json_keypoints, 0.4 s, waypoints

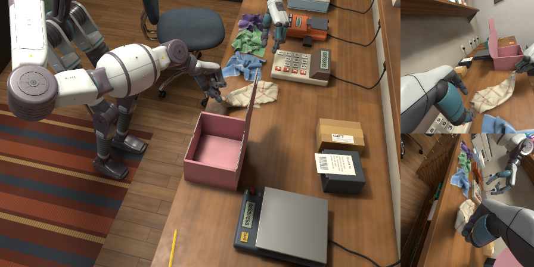R 652 -106 834, 54 -19 -82, 31 95 -1, 0, tips 14 53 152, 29 59 154, 9 55 79. L 746 175 904, -3 -31 -95, -77 62 -17, 27, tips 21 -25 153, 22 -91 155, 9 -54 93. Base. Camera 1005 -1024 1743, -28 60 -75, 91 42 0
{"right": {"points": [586.8, -84.2, 932.3, 648.7, -115.9, 834.0, 654.8, -96.9, 833.8], "thumb": [14.4, 53.1, 151.7], "index": [29.0, 59.3, 153.6], "middle": [8.8, 55.4, 78.7]}, "left": {"points": [749.6, 211.9, 1018.7, 728.0, 189.7, 900.4, 764.0, 160.7, 908.6], "thumb": [21.0, -25.0, 153.0], "index": [21.8, -90.7, 155.0], "middle": [8.8, -54.1, 92.9]}, "base": [0.0, 0.0, 0.000]}

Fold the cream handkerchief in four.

{"right": {"points": [575.2, -97.5, 917.3, 636.2, -131.0, 819.0, 642.9, -111.9, 818.8], "thumb": [22.9, 69.3, 146.2], "index": [28.5, 44.5, 146.7], "middle": [8.8, 55.4, 78.6]}, "left": {"points": [748.9, 200.1, 1009.2, 727.3, 178.0, 890.9, 763.5, 148.9, 899.1], "thumb": [21.2, -24.7, 153.0], "index": [21.4, -90.8, 155.0], "middle": [8.8, -54.0, 93.0]}, "base": [0.0, -0.1, 0.000]}
